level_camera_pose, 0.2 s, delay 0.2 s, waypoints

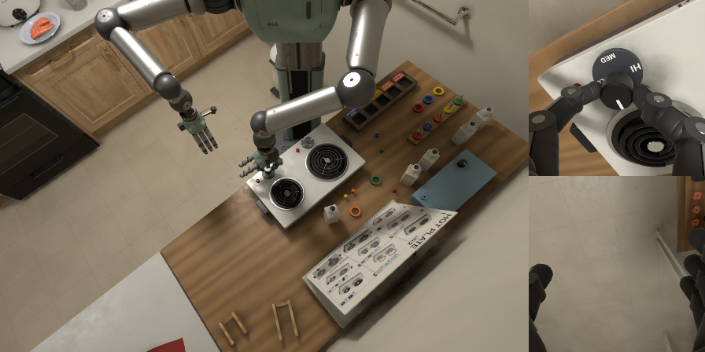R -385 1022 632, 0 100 0, 52 0 -86, 115, tips 0 -67 145, 23 66 147, 0 66 147, -23 66 147. L -132 1089 507, -7 100 -4, 99 8 12, 23, tips 0 21 145, 23 -103 129, 0 -19 148, -23 -103 129. Base. Camera 1204, -12 91 40, 99 13 0
R404755408500600500552500414115t500500500i500500500m500500500r500500500 L467772377493600496599508512023t500500500i500500500m500500500r500500500 B500500500

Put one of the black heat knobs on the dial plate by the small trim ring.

R404755408500600500553500415115i500499500m500501500r500499500 L466774376493600496599508512009t500489496m500514496r500501500
